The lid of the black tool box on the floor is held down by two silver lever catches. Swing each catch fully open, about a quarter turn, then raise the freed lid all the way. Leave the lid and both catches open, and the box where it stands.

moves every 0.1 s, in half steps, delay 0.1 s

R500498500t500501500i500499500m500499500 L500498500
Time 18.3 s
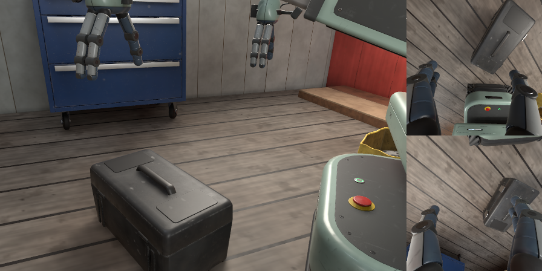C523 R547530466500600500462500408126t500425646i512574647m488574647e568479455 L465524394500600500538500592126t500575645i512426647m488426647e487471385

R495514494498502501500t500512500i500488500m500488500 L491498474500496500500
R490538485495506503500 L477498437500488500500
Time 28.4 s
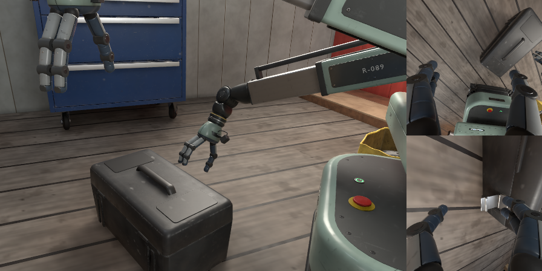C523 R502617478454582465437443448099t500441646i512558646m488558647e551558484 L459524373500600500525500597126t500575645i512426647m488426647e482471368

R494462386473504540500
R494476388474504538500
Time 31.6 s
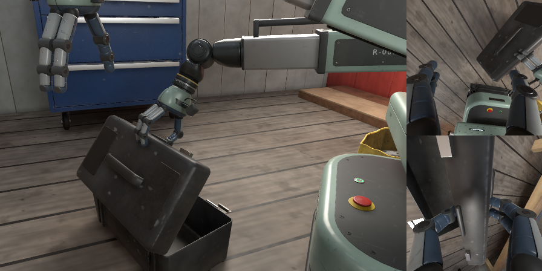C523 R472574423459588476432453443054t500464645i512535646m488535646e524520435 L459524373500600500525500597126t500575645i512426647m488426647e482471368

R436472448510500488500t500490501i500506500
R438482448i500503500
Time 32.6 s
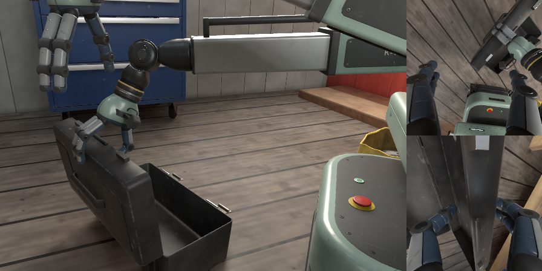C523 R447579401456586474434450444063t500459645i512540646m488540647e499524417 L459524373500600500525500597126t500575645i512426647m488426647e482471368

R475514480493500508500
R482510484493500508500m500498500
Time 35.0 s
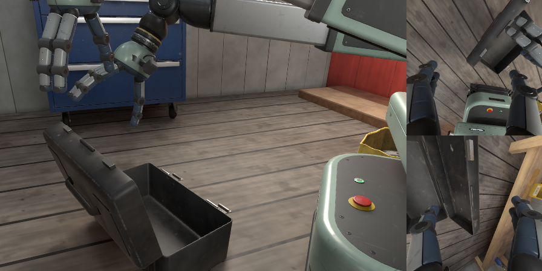C523 R456550409452582470437444446126t500425645i512574646m488574647e510502425 L459524373500600500525500597126t500575645i512426647m488426647e482471368

hold
hold
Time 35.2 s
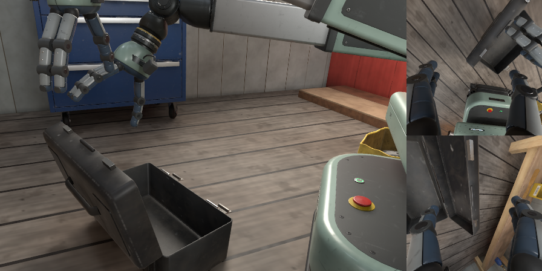C523 R456550409452583470437444446126t500425645i512574646m488574647e510502425 L459524373500600500525500597126t500575645i512426647m488426647e482471368

hold
hold
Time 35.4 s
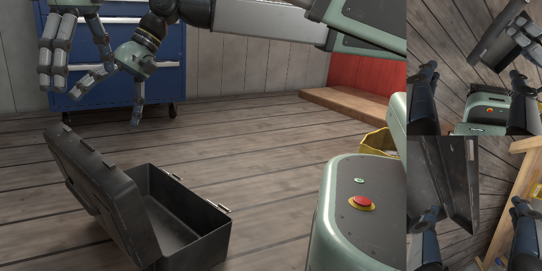C523 R456550409452583470437444446126t500425645i512574646m488574647e510502425 L459524373500600500525500597126t500575645i512426647m488426647e482471368

hold
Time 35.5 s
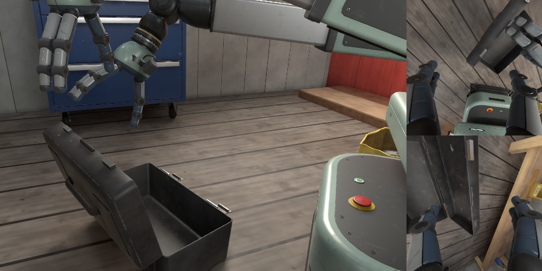C523 R456550409452583470437444446126t500425645i512574646m488574647e510502425 L459524373500600500525500597126t500575645i512426647m488426647e482471368

hold
hold
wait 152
done
